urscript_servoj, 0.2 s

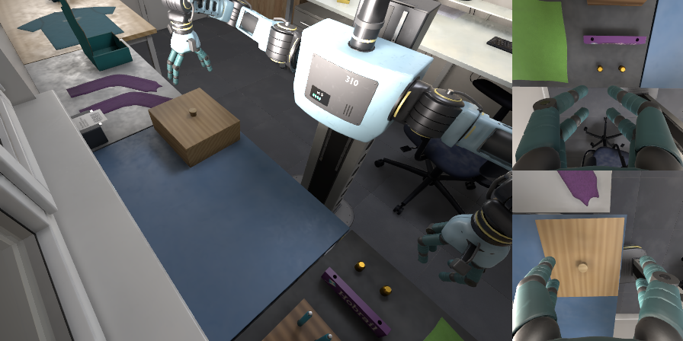R joints 103 108 -77 124 -78 113 24, 286 -447 224, 0 0 -100, -99 11 0, 112, tips 18 -66 131, 19 66 131, -19 66 131, -19 -67 131. L joints 103 93 -80 119 -79 110 -69, 348 406 222, 1 0 -100, -11 -99 0, 26, tips 19 21 131, 19 -21 131, -19 -21 131, -19 21 131. Torso joints 598. Base. Camera 741 259 716, -48 -41 -78, -69 73 4
servoj([1.7900, 1.8818, -1.3364, 2.1596, -1.3682, 1.9760, 0.4181]) # right
rq_move(0) # right
set_thumb([0.018, -0.066, 0.131]) # right
set_index([0.019, 0.066, 0.131]) # right
set_middle([-0.019, 0.066, 0.131]) # right
set_ring([-0.019, -0.067, 0.131]) # right
servoj([1.7972, 1.6296, -1.4008, 2.0721, -1.3848, 1.9139, -1.2078]) # left
rq_move(196) # left
set_thumb([0.019, 0.021, 0.131]) # left
set_index([0.019, -0.021, 0.131]) # left
set_middle([-0.019, -0.021, 0.131]) # left
set_ring([-0.019, 0.021, 0.131]) # left
set_torso([0.598])
set_base([0.000, 0.000, 0.0000])

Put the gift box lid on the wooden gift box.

servoj([1.7688, 1.9005, -1.2764, 2.1411, -1.3507, 2.0120, 0.3868]) # right
set_thumb([0.018, -0.065, 0.132]) # right
set_middle([-0.019, 0.067, 0.131]) # right
set_ring([-0.019, -0.066, 0.130]) # right
set_thumb([0.019, 0.020, 0.131]) # left
set_index([0.019, -0.021, 0.132]) # left
set_middle([-0.019, -0.021, 0.132]) # left
set_base([0.000, 0.000, -0.0002])
